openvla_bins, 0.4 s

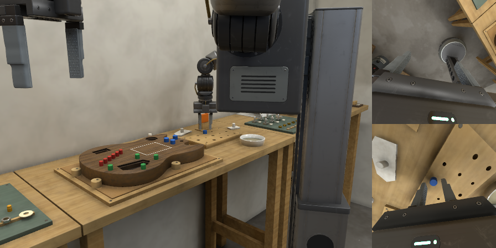R 92 14 1556, 1 97 25, 100 -1 -1, 36. L -187 -70 456, 1 97 24, 23 -24 94, 110. Base. Camera 443, -1 -97 -24

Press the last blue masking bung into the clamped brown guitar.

128 138 131 128 128 128 84 128 128 128 128 128 128 255 128 128 128
